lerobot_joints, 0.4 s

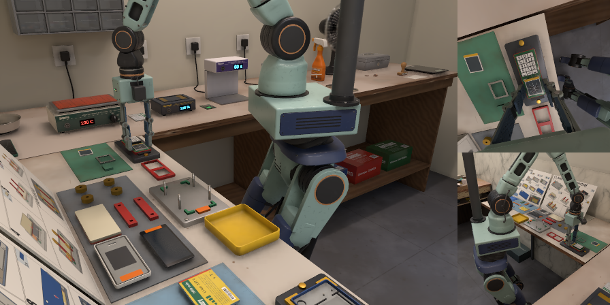R joints -2 31 -12 122 12 28 49, 433 -58 44, 0 0 -100, -93 -38 0, 45. Torso joints 399. Base. Camera 374 976 414, -18 -91 -38, -98 20 0
{"j1.pos": -2.1, "j2.pos": 30.9, "j3.pos": -11.8, "j4.pos": 121.6, "j5.pos": 12.3, "j6.pos": 28.4, "j7.pos": 48.9, "grip.pos": 33, "t1.pos": 398.6, "forward.pos": 0.0, "left.pos": 0.0, "turn_left.pos": 0.0}

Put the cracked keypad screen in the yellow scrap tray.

{"j1.pos": -2.0, "j2.pos": 31.1, "j3.pos": -11.8, "j4.pos": 121.5, "j5.pos": 12.3, "j6.pos": 28.4, "j7.pos": 48.9, "grip.pos": 27, "t1.pos": 398.5, "forward.pos": -0.1, "left.pos": 0.2, "turn_left.pos": 0.0}
